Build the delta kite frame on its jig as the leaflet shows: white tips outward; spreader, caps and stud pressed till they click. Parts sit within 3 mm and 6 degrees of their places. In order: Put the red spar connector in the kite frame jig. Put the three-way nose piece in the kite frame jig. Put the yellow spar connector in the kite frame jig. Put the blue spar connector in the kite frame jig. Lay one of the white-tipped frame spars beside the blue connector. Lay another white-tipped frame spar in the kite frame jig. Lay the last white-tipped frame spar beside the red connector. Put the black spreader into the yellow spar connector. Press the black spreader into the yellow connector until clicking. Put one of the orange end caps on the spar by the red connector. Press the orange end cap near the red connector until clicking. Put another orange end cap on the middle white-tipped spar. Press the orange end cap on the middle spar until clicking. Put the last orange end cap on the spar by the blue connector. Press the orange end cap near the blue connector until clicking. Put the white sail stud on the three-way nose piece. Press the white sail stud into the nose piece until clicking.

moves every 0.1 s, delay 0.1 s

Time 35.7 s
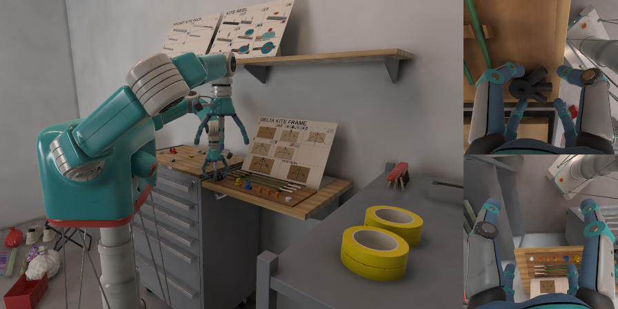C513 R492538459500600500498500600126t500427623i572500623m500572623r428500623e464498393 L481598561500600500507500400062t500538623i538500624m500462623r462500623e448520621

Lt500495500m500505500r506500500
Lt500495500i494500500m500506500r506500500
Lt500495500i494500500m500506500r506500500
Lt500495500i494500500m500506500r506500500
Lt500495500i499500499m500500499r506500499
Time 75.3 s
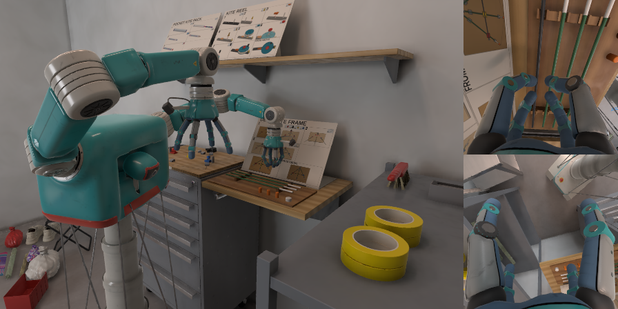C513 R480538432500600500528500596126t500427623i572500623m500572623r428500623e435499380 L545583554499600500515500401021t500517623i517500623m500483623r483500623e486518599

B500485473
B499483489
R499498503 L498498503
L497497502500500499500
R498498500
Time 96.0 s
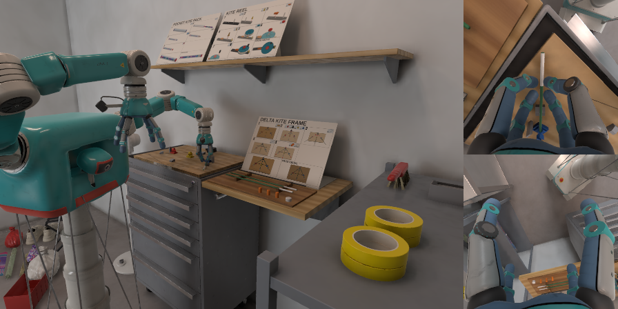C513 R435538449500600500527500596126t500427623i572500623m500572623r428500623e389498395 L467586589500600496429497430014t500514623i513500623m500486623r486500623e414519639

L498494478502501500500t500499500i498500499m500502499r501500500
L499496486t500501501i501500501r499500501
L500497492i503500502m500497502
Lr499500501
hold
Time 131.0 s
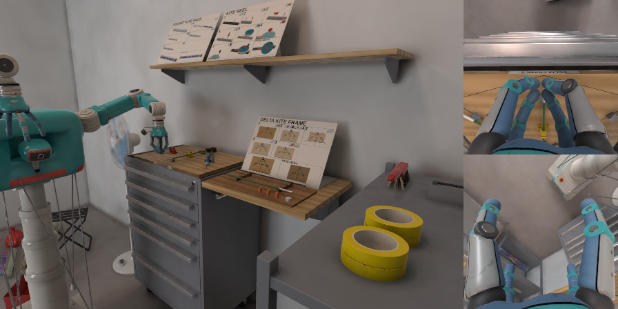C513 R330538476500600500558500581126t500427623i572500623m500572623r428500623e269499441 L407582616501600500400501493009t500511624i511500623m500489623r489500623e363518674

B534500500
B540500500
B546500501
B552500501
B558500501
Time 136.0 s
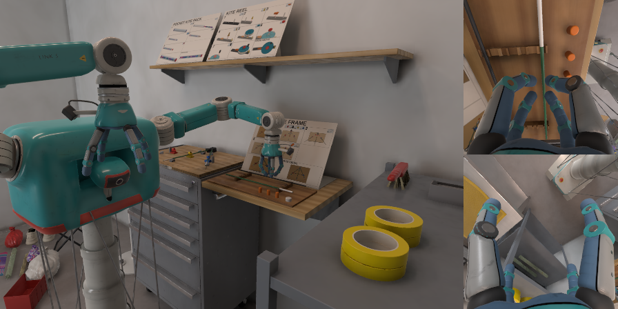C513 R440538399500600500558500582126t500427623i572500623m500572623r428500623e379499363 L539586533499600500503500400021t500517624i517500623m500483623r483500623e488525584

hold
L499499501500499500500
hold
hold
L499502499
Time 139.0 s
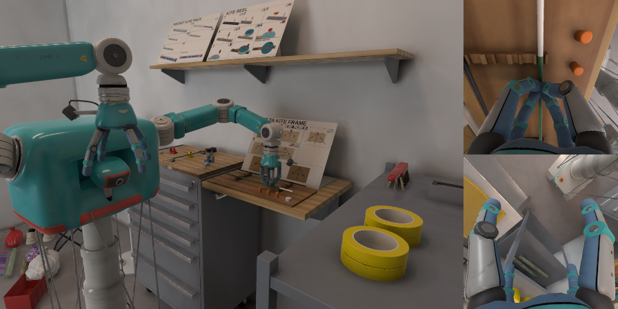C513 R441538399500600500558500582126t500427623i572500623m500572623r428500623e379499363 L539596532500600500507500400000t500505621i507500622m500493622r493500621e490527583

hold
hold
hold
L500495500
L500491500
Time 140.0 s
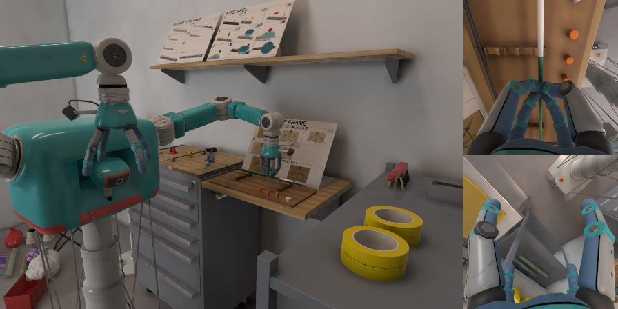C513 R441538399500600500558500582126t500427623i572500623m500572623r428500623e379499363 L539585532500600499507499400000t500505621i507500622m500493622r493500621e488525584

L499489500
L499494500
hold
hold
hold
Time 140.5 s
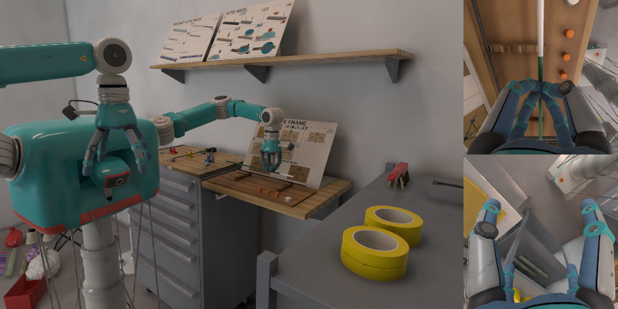C513 R441538399500600500558500582126t500427623i572500623m500572623r428500623e379499363 L539582532500600499507499400000t500505621i507500622m500493622r493500621e488524584

hold
L499499501 B500500502
B499500508
B497500519
L498498503 B495500531
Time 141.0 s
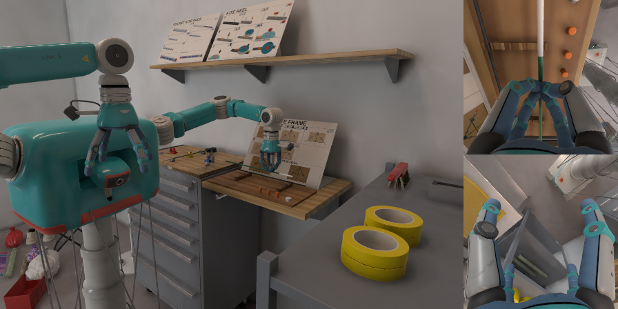C513 R442538399500600500557500582126t500427623i572500623m500572623r428500623e380499363 L538582534500600500509500400000t500505621i507500622m500493622r493500621e487524585

B494501540
B493503549
R502499500 B491504558
L500499501 B490505567
B489506574
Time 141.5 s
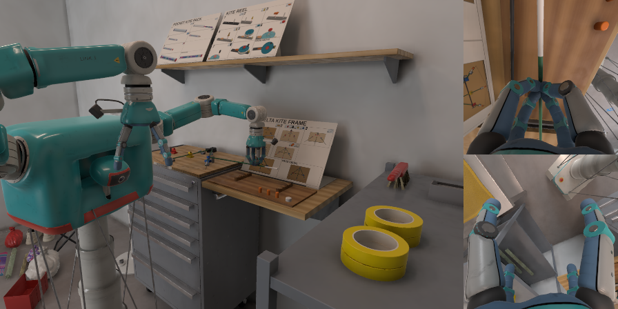C513 R450538411500600500542500591126t500427623i572500623m500572623r428500623e394499365 L523582560500600500525500403000t500505621i507500622m500493622r493500622e467524600

R499499501 L499499501 B489508582
B488510590
R500499501 L499499501 B488511596
Lm500534466r533500467 B489514599
B490516602
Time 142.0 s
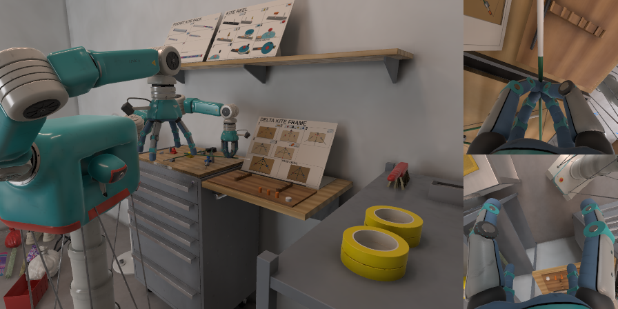C513 R459538432500600500519500598126t500427623i572500623m500572623r428500623e416499372 L492582593500600500548500412000t500505621i507500622m500493622r493500621e430524618

B492518599
B493520594
B493522584
B493524574
B494526569
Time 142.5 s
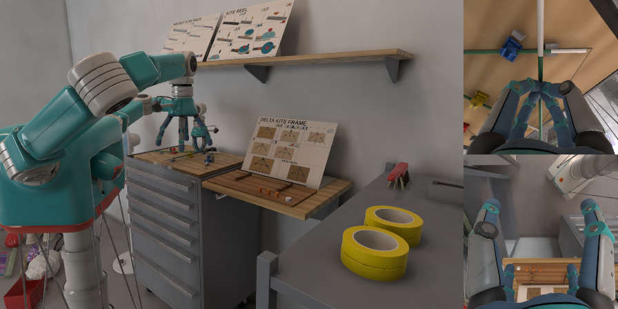C513 R466538456500600500491500600126t500427623i572500623m500572623r428500623e441499388 L454582621500600500570499429000t500505621i507500622m500493622r493500621e385524627

B494528559
L501499500 B495530547
L501498499 B497531537
R500499499 L501499500 B498532522
hold
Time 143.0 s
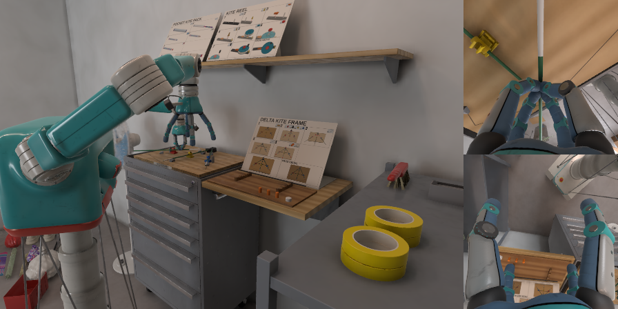C513 R468538471500600500475500597126t500427623i572500623m500572623r428500623e455499401 L429582632501600500581499441000t500505621i507500622m500493622r493500621e358524626

R500499498
L499498499
hold
hold
hold
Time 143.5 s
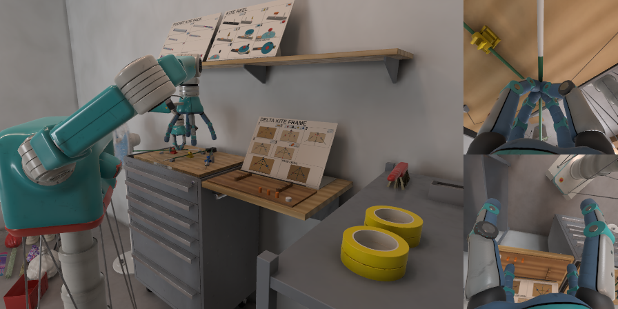C513 R468538471500600500475500597126t500427623i572500623m500572623r428500623e456499401 L429582632500600500581499442000t500505621i507500622m500493622r493500621e357524626

hold
hold
hold
L499498499
L498498500500499500500 B500500500
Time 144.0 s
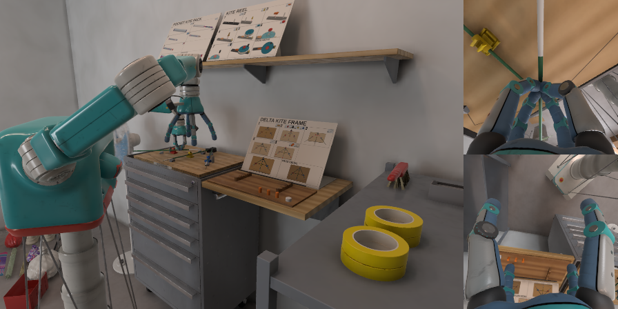C513 R468538471500600500475500597126t500427623i572500623m500572623r428500623e456499401 L430582632500600500581500441000t500505621i507500622m500493622r493500621e357524626

L496498502500496500500
L493497504500492500500
R498498501 L485495505500488500500
L478493508500483500500
L476492510500477500500t500476480i465500465r533500468
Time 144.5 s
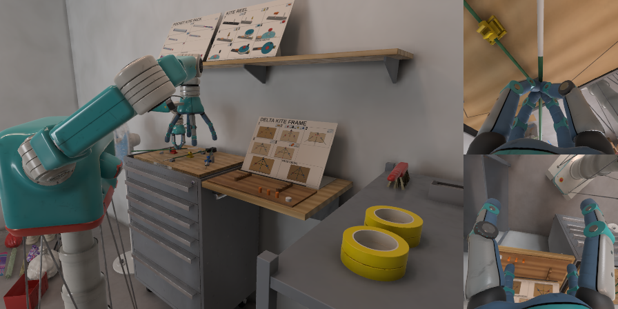C513 R468538471500600500475500597126t500427623i572500623m500572623r428500623e456499401 L426581633500600500589500454000t500505621i507500622m500493622r493500621e355523626

R500499500 L475492512500473500500
L472492513500471500500
L471493513500470500500
R498499499 L471493513500469501500
R499499499 L472494513500469501500
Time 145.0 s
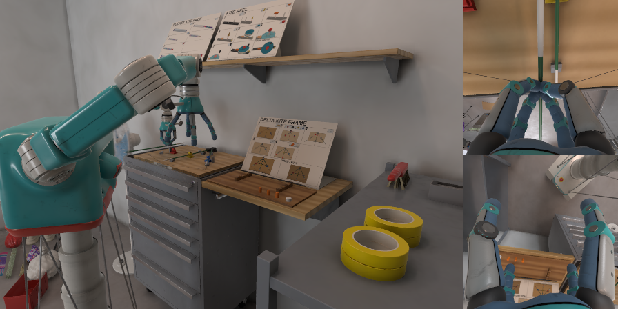C513 R468538471500600500475500597126t500427623i572500623m500572623r428500623e456499402 L411577640501600500600499506000t500505621i507500622m500493622r493500621e342519624

R500499499 L472495513500469500500
L471495513500469500500
R499498499 L471496513500470500500
L471496513500469501500
L471496513500469501500e482497491
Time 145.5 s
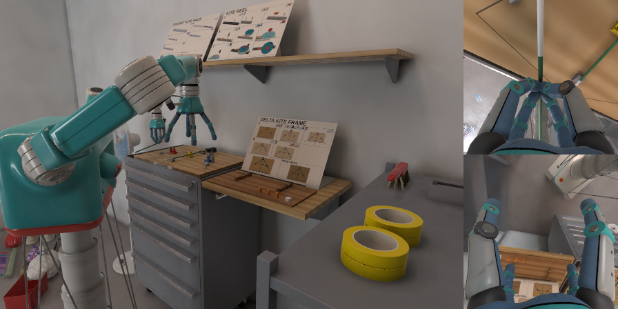C513 R468538471500600500475500597126t500427623i572500623m500572623r428500623e456499401 L395576647500600499580500560000t500505621i507500622m500493622r493500621e330515619

L471497514501469500500e482498491
L470497514501469500500
L470497513500470500500
L471498513500469500500
L471499514500469501500
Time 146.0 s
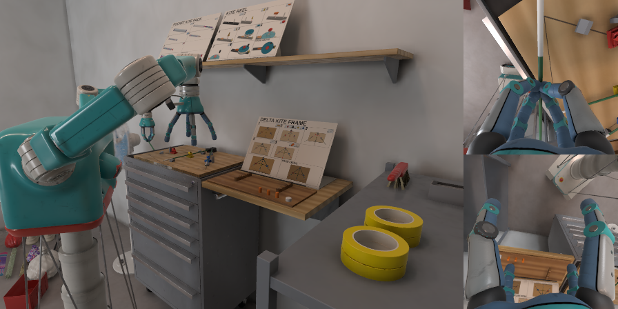C513 R468538471500600500475500597126t500427623i572500623m500572623r428500623e456499401 L379574655500600500532500595000t500505621i507500622m500493622r493500621e321513614

L470499514500469501500
L470499514500469500500
R499499499 L471500513501469500500e491498493
L471501513501469500500e492499494
L470501514500469500500e494498495
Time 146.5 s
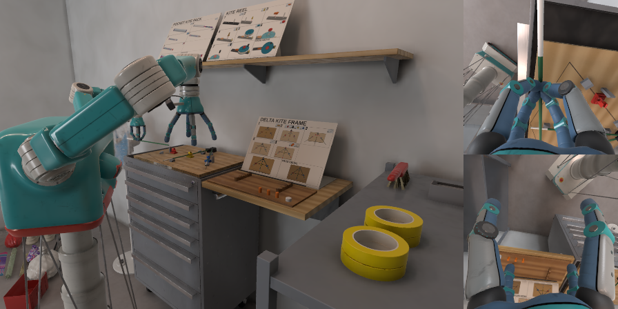C513 R468538471500600500475500597126t500427623i572500623m500572623r428500623e456499401 L363575662500600500474500596000t500505621i507500622m500493622r493500621e316510609

L471502513500470500500
L474503512500472500500
L476503511500475501500
L480502509500480501500
L485502507501485500500
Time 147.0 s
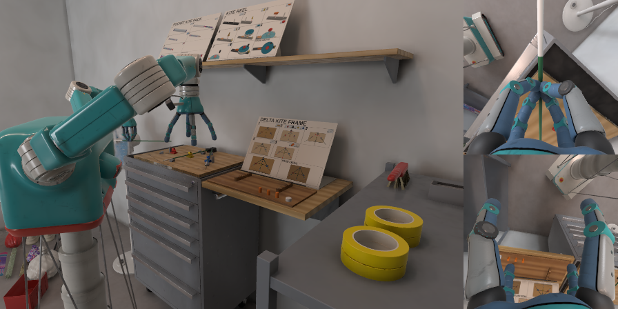C513 R468538471500600500475500597126t500427623i572500623m500572623r428500623e456499401 L349577669500600500429500570000t500505621i507500622m500493622r493500621e314509607

L490501504501490500500
L494500502500494500500
hold
hold
hold
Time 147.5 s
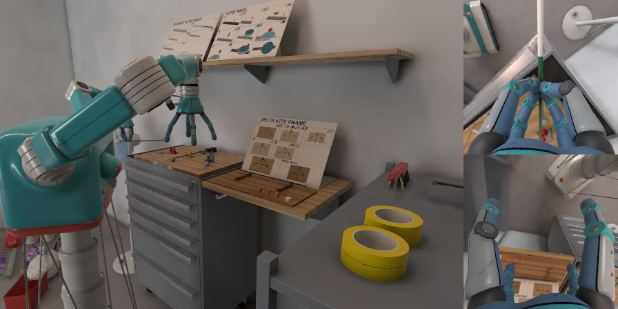C513 R468538471500600500475500597126t500427623i572500623m500572623r428500623e456499401 L345578670500600500420500560000t500505621i507500622m500493622r493500621e314509607

hold
L499502500
L498506501500500501500
L497512501500499503500
L495517502499499504500
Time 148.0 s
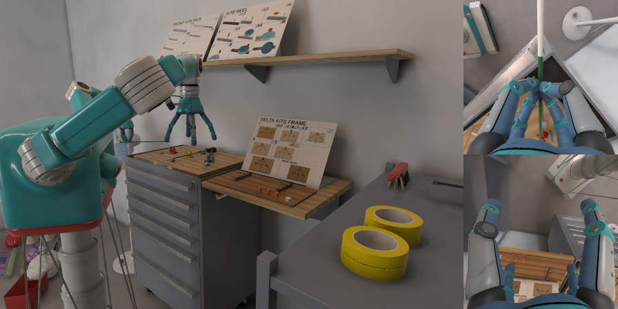C513 R468538471500600500475500597126t500427623i572500623m500572623r428500623e456499401 L345580671499600500420499560000t500505621i507500622m500493622r493500621e315509607

L495520502499499504500e505507507
L496522501500499503500
L498520501
L499516500
L500512500
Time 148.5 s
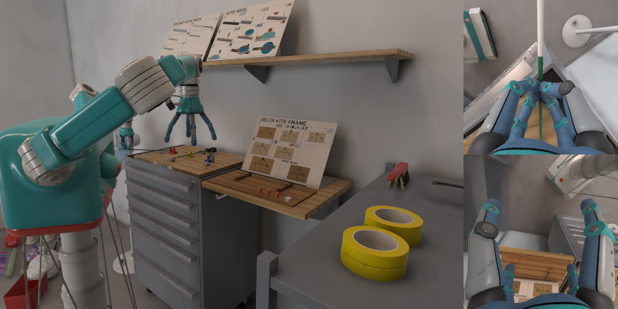C513 R468538471500600500475500597126t500427623i572500623m500572623r428500623e456499401 L343591672493600499419495558000t500505621i507500622m500493622r493500621e318511611

L499508499i465501464m499534466r533501469
Lt499476481i465501465m499534467r532501471
L499501500500500501500t499476480i464501463m499534466r532501469
Lt499475479i464501462m499535465r533501468
Li463501460m499535463r534501467
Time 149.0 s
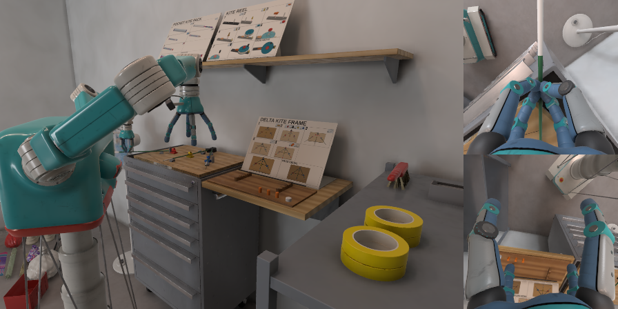C513 R468538471500600500475500597126t500427623i572500623m500572623r428500623e456499401 L343594671494600499419495558000t500506621i507500622m500493621r493500621e318512611

Lt499474478i463501459m499536462r534501466
Lt499473477i462501458m499536461r535501465
L501499500t499473476i462501456m499537460r535501464
L504499500t499472475i461501455m499537459r536501463
L507499501
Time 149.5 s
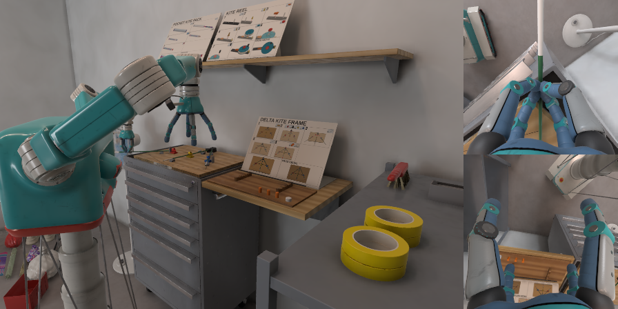C513 R468538471500600500475500597126t500427623i572500623m500572623r428500623e456499401 L344594671494600499419495558000t500505621i507500622m500493621r493500621e319512612

L508500501
L508500501
L507499501
L506499501
L505499501
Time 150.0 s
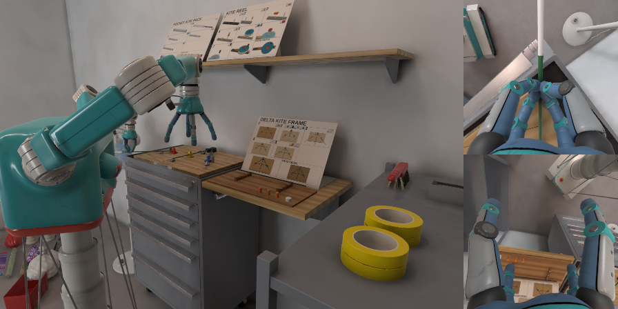C513 R468538471500600500475500597126t500427623i572500623m500572623r428500623e456499401 L348594672494600499419495558000t500505621i507500622m500493621r493500621e320513613

L504499500
hold
hold
L499500500499501501500
hold
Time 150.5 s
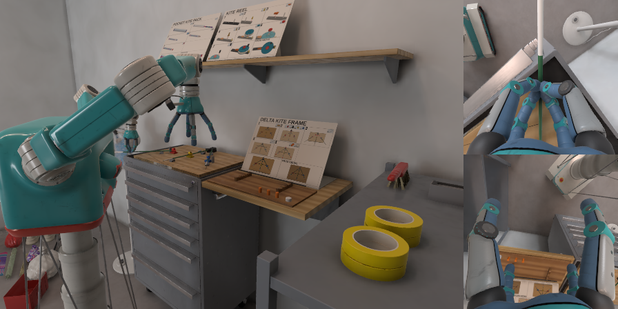C513 R468538471500600500475500597126t500427623i572500623m500572623r428500623e456499401 L349594672494600499419495558000t500505621i507500622m500493621r493500621e321513614

L500499500500500501500
Li461501454m499537459r535501464
hold
L501499500
L505500501
L511500502
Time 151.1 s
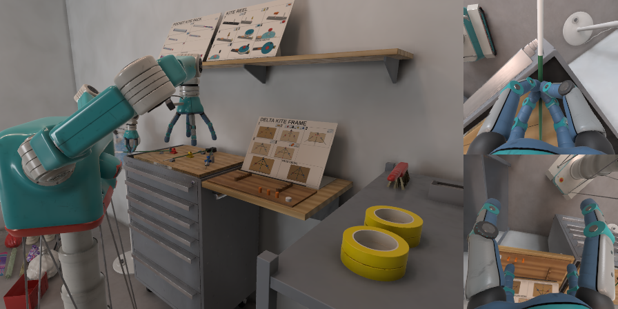C513 R468538471500600500475500597126t500427623i572500623m500572623r428500623e456499401 L349594672493600499419495558000t500505621i507500622m500493621r493500621e321513614

L518499503
L525499504500500502500
L530499504
L534499505t499472475i461501453m499537459r535501464
L535498505500500502500t499472475i461501453m499537459r535501464
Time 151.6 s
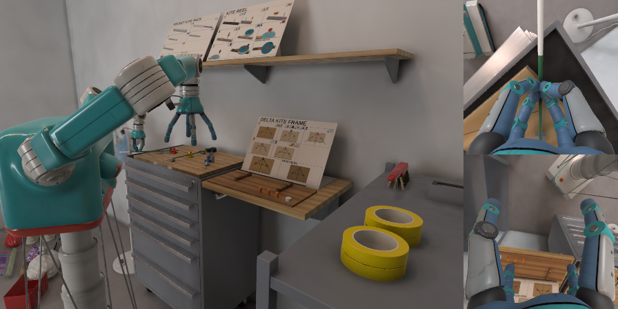C513 R468538471500600500475500597126t500427623i572500623m500572623r428500623e456499401 L361594674492600499419494558000t500505621i507500622m500493621r493500621e327516618

L536499505t499472475i461501453m499537459r535501464
L536499505t499472475i461501453m499537460r535501465
L533499505t499472475i461501453m499537460r535501465
L529499504499500502500t499472475i461501453m499537460r535501465
L522499504t499472475i461501453m499537460r535501465
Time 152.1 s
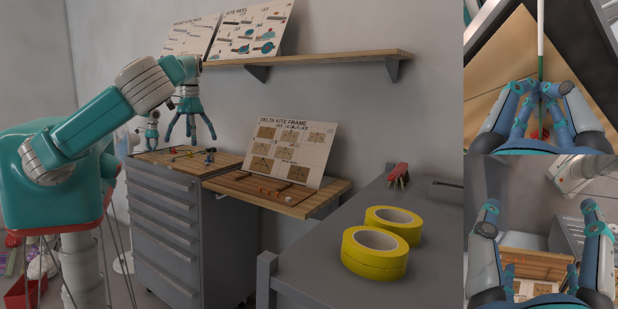C513 R468538471500600500475500597126t500427623i572500623m500572623r428500623e456499401 L380594677491600499419493558000t500505621i507500622m500493621r494500621e340522624

L515499502t499472475i461501453m499537460r535501465
L508500501501500500500t500484489i475501480m499523483r521501485
Lt500501500i499500500m500501500r501500500
Lt500502500i501500500m500499500r499500500
L499499500t500503500i503500500m500497500r498500500
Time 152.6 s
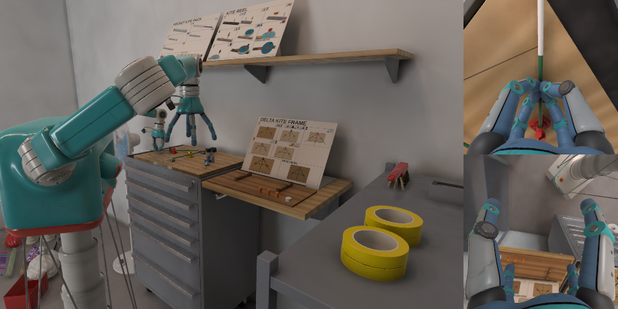C513 R468538471500600500475500597126t500427623i572500623m500572623r428500623e456499401 L387594678491600499419493558000t500506621i508500622m500492622r493500621e346525626

Lt500503499i503500499m500497499r497500499
Lt500506500i506500500m500494500r494500500
Lt500506501i506500501m500493501r493500501
Lt500505502i505500501
Lt500503501m500497501
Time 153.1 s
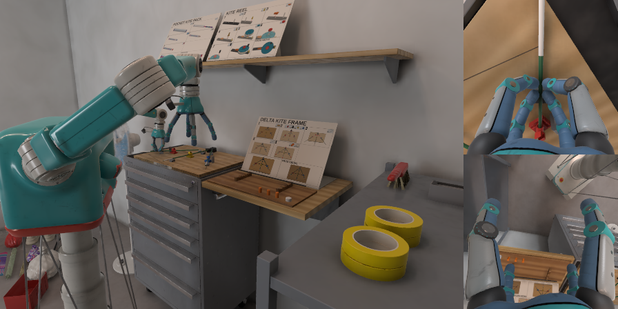C513 R468538471500600500475500597126t500427623i572500623m500572623r428500623e456499401 L387594678490599499419493558013t500513622i514500622m500486622r487500622e346525626

Lt500502501r498500501
L498497500i501500500
L495494499t500501500i501500500
L490490498500500499500
L485486497500500498500
